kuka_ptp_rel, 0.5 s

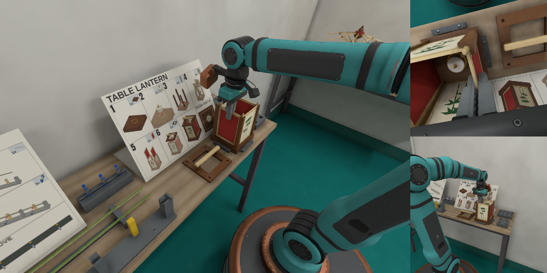R joints -3 -17 119 0 78 -5, 477 23 930, 0 0 -100, -15 99 0, 3. Base. Camera 82 524 1372, 54 -53 -66, -66 -75 6

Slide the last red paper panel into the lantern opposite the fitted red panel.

PTP_REL {A1 0.12, A2 0.11, A3 0.01, A4 0.05, A5 -0.01, A6 -0.10}
GRIP(17.5)
